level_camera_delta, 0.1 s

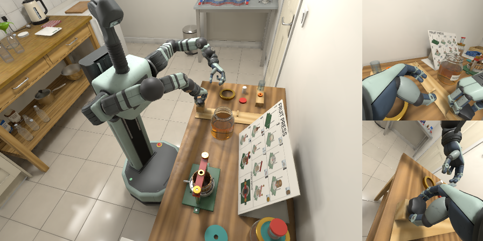R 30 811 884, -1 100 0, 74 0 67, 42, tips 13 12 105, 20 66 106, 6 66 105, -8 34 50. L 125 745 957, -37 57 -74, -89 0 45, 41, tips 13 -12 105, 20 -66 105, 5 -66 105, -8 -34 55. Base. Camera 894, -7 74 67, 99 10 0

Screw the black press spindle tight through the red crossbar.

R500494500500500500485t502522495i499488498m499489497r500500498 L500500500500500500499t500501500i500500500m500499500r500500500 B500500500
